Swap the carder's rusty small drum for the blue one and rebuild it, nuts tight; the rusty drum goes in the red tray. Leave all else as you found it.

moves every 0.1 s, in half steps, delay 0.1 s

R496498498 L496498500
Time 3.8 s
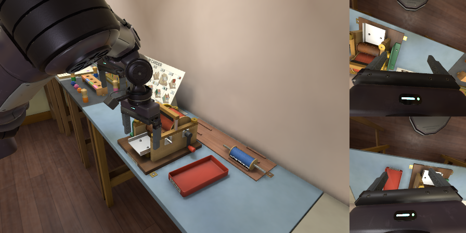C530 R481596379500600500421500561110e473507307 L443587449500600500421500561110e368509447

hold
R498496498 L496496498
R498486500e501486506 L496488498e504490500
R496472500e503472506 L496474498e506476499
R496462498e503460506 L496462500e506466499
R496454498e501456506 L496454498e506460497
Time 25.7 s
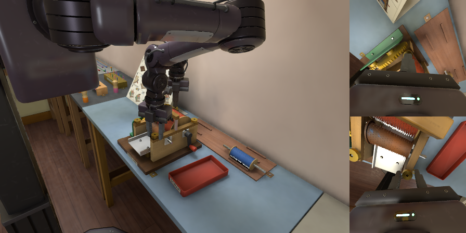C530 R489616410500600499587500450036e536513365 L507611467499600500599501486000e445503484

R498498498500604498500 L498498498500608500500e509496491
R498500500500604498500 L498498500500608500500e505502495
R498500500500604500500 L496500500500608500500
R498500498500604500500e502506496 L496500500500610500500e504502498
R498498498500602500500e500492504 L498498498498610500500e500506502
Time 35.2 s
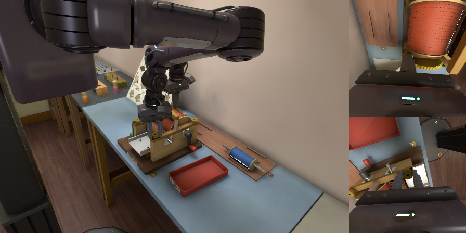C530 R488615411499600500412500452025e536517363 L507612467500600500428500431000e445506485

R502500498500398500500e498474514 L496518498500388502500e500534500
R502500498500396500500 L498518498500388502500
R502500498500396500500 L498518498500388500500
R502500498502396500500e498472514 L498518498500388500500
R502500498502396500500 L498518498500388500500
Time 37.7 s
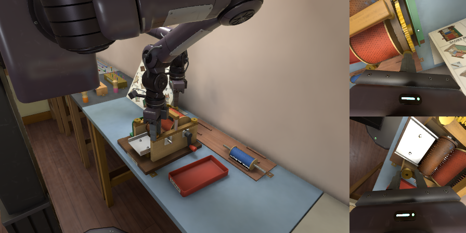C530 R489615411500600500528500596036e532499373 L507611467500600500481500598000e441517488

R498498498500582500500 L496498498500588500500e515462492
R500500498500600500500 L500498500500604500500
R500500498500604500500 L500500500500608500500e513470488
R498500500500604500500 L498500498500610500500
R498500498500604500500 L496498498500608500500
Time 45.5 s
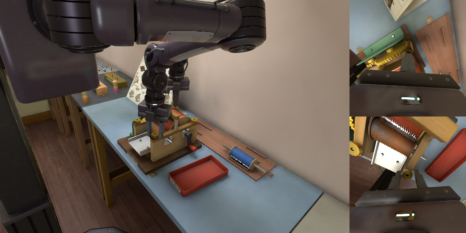C530 R489615410500600500591500459036e536513364 L507610466499600500600501497000e445501484

R498500500500604498500 L498500500500608500500
R498500498500602500500 L496500498500608500500e507502493
R498500498500602500500 L498498498500608500500e504508498
R498498498498604500500e500500502 L498498500500608500500e502506500
R498498500498604500500e499494506 L498500500500610500500e502502498
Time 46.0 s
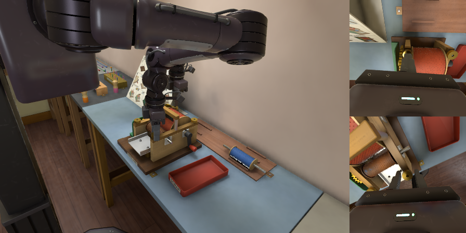C530 R489615410500600500515500401036e536519361 L507610467499600500548501412000e447499483

R496500500500604500500 L496500500498610500500e504506498
R498500498500604498500e500498502 L498498498498610500500e502506500
R498500498500604498500e500494504 L498498498500608500500e502504498
R498498500500604500500e500502500 L496500498500608500500e504504498
R498498498500604500500e500496500 L498498498500608500500e500504500
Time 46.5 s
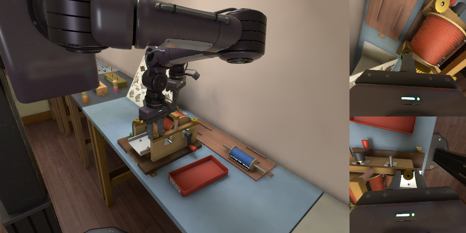C530 R489615410500600500425500433036e536518362 L507610467499600500448500415000e446499483

R498498498500604500500 L498498498500608500500e502498498
R498500498500604500500e499512494 L498500498500610500500e503498496
R498500498500604500500 L498500500498610500500
R498500500500602500500 L498498500498610500500
R498500500500596500481 L498498498500602500500
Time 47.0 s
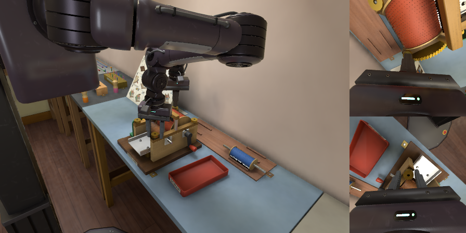C530 R489615410500600500404500526036e536520361 L507610467499600500400499502000e447497482

R498498498500560500500 L498506498500562500500
R498498498500520500500 L498514498500520500500
L498518500
L498516500
hold
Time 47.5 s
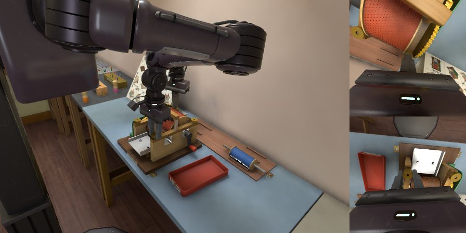C530 R488615410500600500425500567025e536524360 L507612466500600500413500549000e449495479

L496516500500500500500
hold
hold
R500500498500456500500e501482508 L496516500500452500500
R500500498500412500500 L498516500500406500500
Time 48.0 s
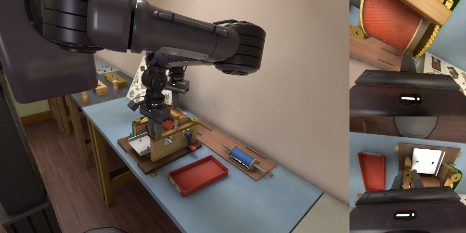C530 R488615410500600501423500563025e536524360 L507612466500600500411500545000e449495479

R500500498498396500500 L496518500500392500500
R500500498500394500500 L496518500500388500500
R502500498500396500500e499478510 L496518500500388500500
R502500498500396500500 L496518500500388500500
R502500498500396498500 L496518498500388500500
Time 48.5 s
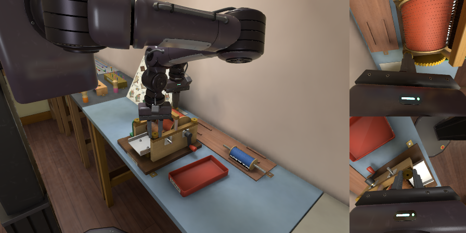C530 R488615410499600500404499471025e536518362 L507612467500600500415500447000e446503484

R502500498500396498500e498476514 L496518498500388502500
R502500498500396500500 L496518498500388502500
R502500498500396500500 L496518498500390500500
R502500498500396500500e498472514 L496518498500390500500
R502500498500396500500 L494518499500388502500
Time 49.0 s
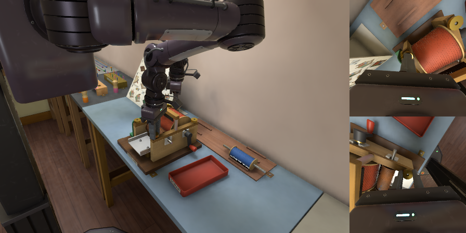C530 R488615410499600500472500404025e536512365 L507612467500600500502500400000e443512486

R502500498500396500500 L494518497500388502500
R502500500502396500500 L496518497500388500500
R502500500502396500500e492470517 L496518498500388500500
R502500500500396500500 L496518498500388502500e502516496
R502500500500396500500 L496518497500388502500e503506496
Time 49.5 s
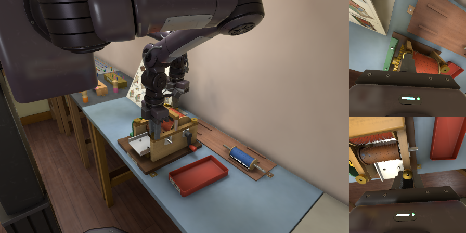C530 R488615410500600499565500424025e534504369 L507612467500600500588500452000e441520487

R502500500502396500500 L496518497500388500500e502506498
R500500500502396500500e495488507 L496518498500388500500e498508498
R500500500500396500500e498498502 L496518498500388500500e503510496
R502500500500396500500 L496518498500388502500e502506496
R502500500500396500500e500500500 L496518497500388500500e503514496
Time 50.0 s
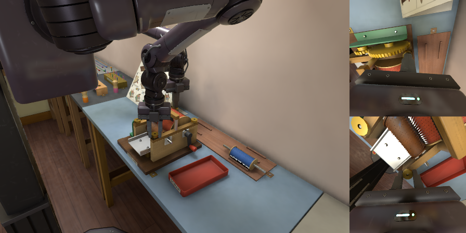C530 R488615410500600500599500514025e532499372 L507612467500600500586500552000e441519487

R500500500500396500500e503506496 L496518498500388500500e503514496
R500500500500396502500e503506496 L496518498498388500500e502514498
R500500500500396500500 L498518498500388500500e503510496
R500500500500404500500e502504498 L496516498500396500500e502508498
R500496500500440500500 L496506497500434500500e504502498
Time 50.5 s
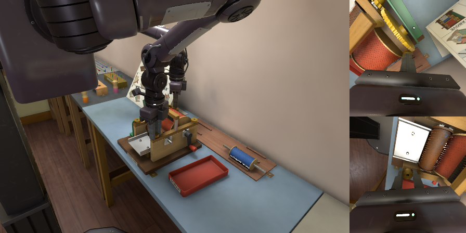C530 R488615410501600500543500590025e532498373 L507612467500600500499500600000e441519487

R500492500 L496494497
R500490498 L498484496e504482500
R500488498e503500494 L498474498500504500500e504468502
L496480497500540500500e512458497
R498496498500500500500 L496492498500576500500e511460493
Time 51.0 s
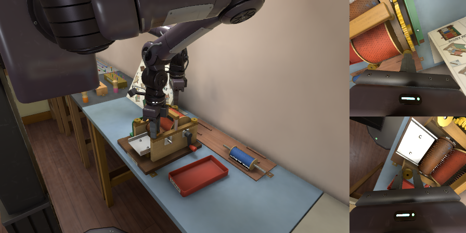C530 R489613410500600500527500596025e533499371 L507608467500600500486500599000e441515488

L500498500500592500500e513470490
L500500498498596500500
R498502498 L496500498500596500500
L498498498500590498535
L498500498500556500500
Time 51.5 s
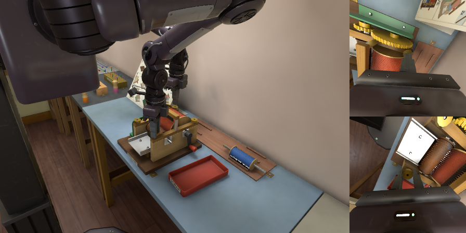C530 R489613410500600500527501596025e533499371 L507608467500600500567500574000e443507487

hold
L498498500500502500500
hold
hold
hold
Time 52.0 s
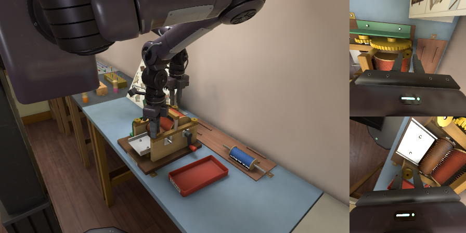C530 R489613410500600500527501596025e533499371 L507608467499600500579501562033e443505486

hold
L498502498
L498512498
L496524498
L496528498
L498524498
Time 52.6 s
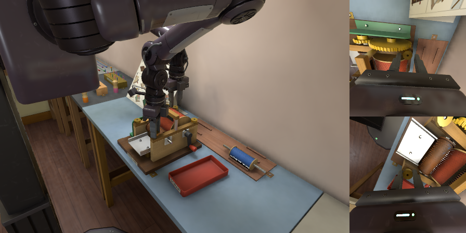C530 R489613410500600500527500596025e533499371 L507611467499600500578501562035e444507486

L498512498
hold
hold
L498500498500500500482
hold
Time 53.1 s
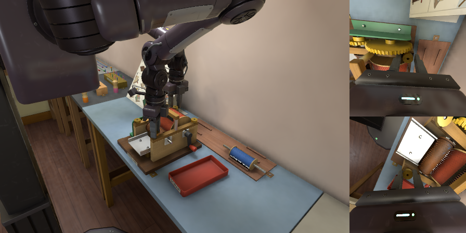C530 R489613410500600500527500596025e533499371 L507614467499600500578501562035e444509486

hold
L498498498
hold
hold
hold
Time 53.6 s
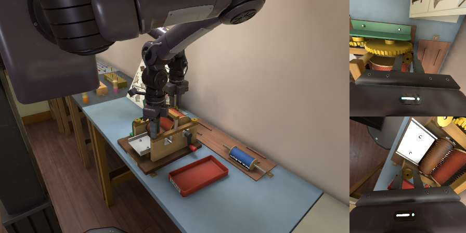C530 R489613410500600499527501596025e533499371 L507615467499600500578501562025e444509485

L498494498
L498490498
L498488498
L498490498
L498494498
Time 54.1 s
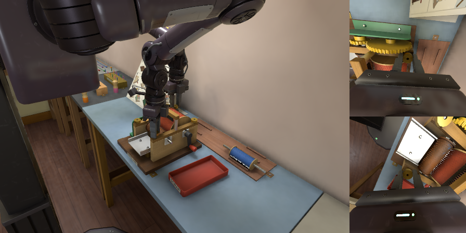C530 R489613410500600500527500596025e533499371 L507613467499600500578501562025e444508486

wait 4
R496498497
hold
hold
hold
R498488496 L498484498
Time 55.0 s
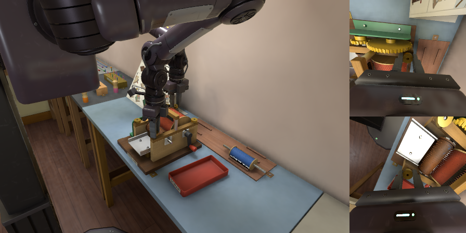C530 R488613410500600500527500596025e533499371 L507613467499600500578501562025e444508486

R501478494500502500500 L496470498
R515478476500510500500 L490464501
R531484456500522500500 L480466504
R547492438500540500500e527506408 L459476513500508500500
R559496424500556500500e529536372 L434486524500518500500
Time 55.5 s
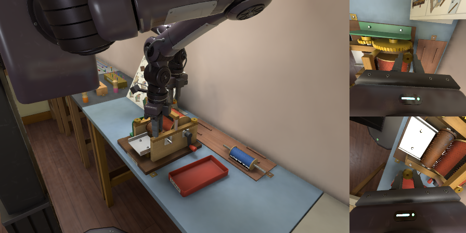C530 R492609405500600500535500594025e535496363 L505606467499600500578501562025e441504488

R563498420500570498500e519542357 L413494531500536500500
R563500418500582498500e501530357 L404498536500554500500
R563498418500590498500e483528359 L402508538500572500500
R563500418498594500500 L404520536500586500500
R563502420498598500500 L421542530500594500500e442520523
